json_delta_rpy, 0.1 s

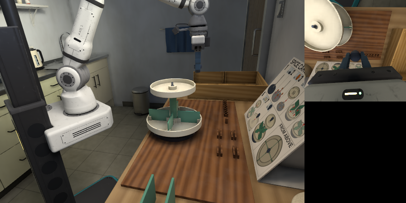R 430 -394 251, 0 0 -100, 81 59 0, 32. Base. Camera -226 -860 428, 60 71 -38, 74 -67 -8

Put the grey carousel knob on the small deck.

{"arm": {"position": {"x": -23.1, "y": 1.7, "z": 7.5}, "rotation": {"roll": -0.1, "pitch": 0.3, "yaw": 1.6}, "grip": 0.00}}
